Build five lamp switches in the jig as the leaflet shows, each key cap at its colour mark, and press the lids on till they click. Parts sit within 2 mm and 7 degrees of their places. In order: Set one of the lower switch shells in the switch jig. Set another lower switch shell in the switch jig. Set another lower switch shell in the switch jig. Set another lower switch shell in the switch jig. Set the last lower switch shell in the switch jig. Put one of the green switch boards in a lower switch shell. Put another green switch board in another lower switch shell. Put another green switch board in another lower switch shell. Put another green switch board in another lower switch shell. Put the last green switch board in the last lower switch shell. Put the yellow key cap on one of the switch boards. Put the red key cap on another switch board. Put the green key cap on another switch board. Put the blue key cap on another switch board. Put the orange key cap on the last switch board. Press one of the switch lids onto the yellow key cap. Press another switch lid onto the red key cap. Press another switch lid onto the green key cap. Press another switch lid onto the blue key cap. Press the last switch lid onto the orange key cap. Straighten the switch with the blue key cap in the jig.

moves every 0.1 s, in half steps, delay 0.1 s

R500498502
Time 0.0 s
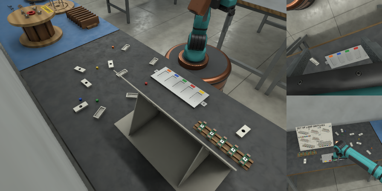C548 R579602447500600500554500416110

B505500500
B517500500
R498498502 B534500500
B549500500
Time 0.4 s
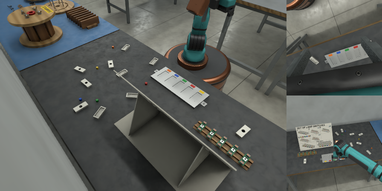C548 R576602445500600500554500416110

B557500500
B558500500
B553500500
B542500500
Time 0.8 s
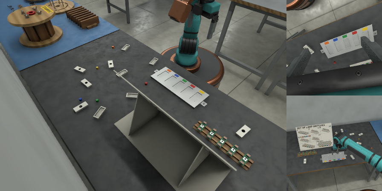C548 R557603432500600500554500416110

B526500500
hold
hold
hold
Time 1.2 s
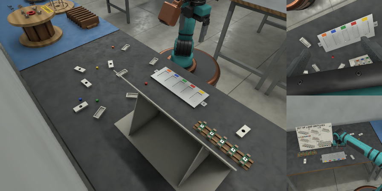C548 R549602428500600500554500416110

hold
hold
hold
hold
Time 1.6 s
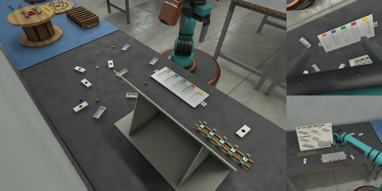C548 R550602428500600500554500416110

R493504509500498500460
R484514515500494500460
R468528528500488500460
R456542540500484500461
R440558553500478500500
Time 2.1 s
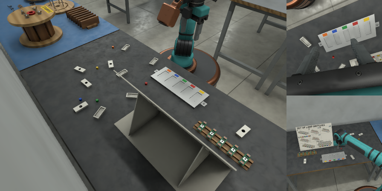C548 R547604429500600500557500418062

R429570561500474500500
R422580564500472500500
R420582566498472500500
R420586566498472502500
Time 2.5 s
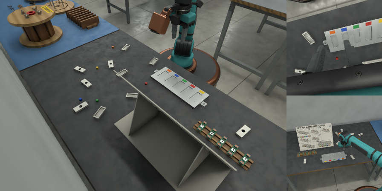C548 R537615438501600501567500426041

R422586566498472502500
R424590564500474502500
R429592561500474502500
R436592554500478502500
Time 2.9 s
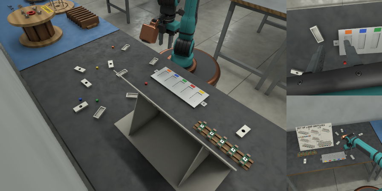C548 R524629448500600500578500437041

R447586546500480502500
R461574535500486500500
R475562522
R488544514500496500500
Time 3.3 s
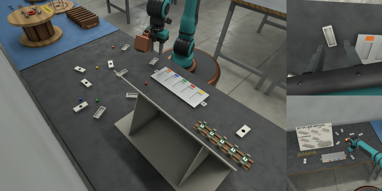C548 R514644456500600500585500447041

R495530507
hold
hold
hold
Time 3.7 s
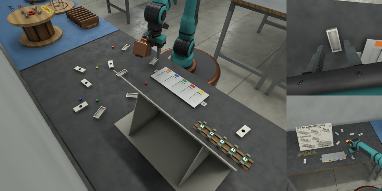C548 R513651457501600500586500448041

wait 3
R502496502
hold
hold
R500506502
R500516502
R500526502
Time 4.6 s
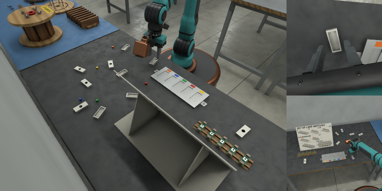C548 R513651457500600500586500448041

R500532502500498500500
R500532502
R500528500
R502518502
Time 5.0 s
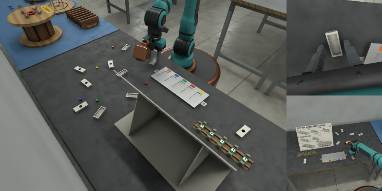C548 R513656457500600500586500449041

R502512502
hold
hold
hold
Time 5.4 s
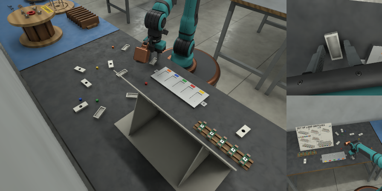C548 R513659457500600500586500449041

R500498502498500500476
hold
hold
hold
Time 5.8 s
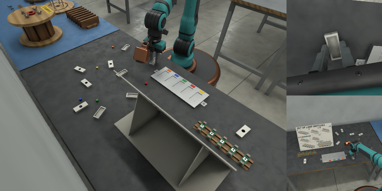C548 R513659457500600500586500449025

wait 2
R500486500
R502470498
R507446491500502502500
R517430479500504502500
R534426452500508502500
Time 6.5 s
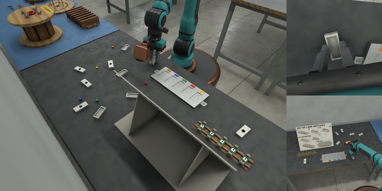C548 R513655457500600500586500449025

R552434422500510502500
R568452399501512504500
R576470386501514504500
R579484383501514504500
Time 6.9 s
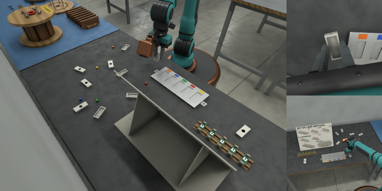C548 R520645446498600500583502445025

R581494383501516504500
R581498383501516504500
R581498383501516504500
R581498383501516504500
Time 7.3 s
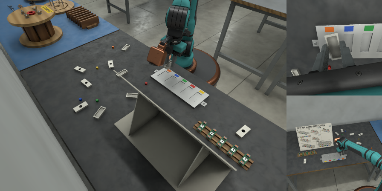C548 R532643427495600502578505438025

R581498383501516504500
R579502383501516504500
R578508385501514504500
R571520395500514502500
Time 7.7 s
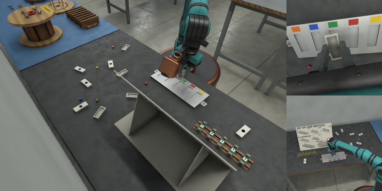C548 R546643408493600503572507431025

R563530408500512502500
R545540433
R530546460
R515540481498502500500
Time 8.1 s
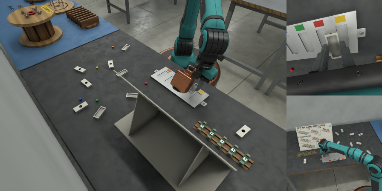C548 R556648392491600505567509426025

R507528495
R502514500
hold
hold
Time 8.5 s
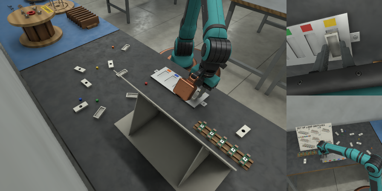C548 R558653389491600504566509426025

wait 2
R500500502
R501502504498500502500
R501504504
hold
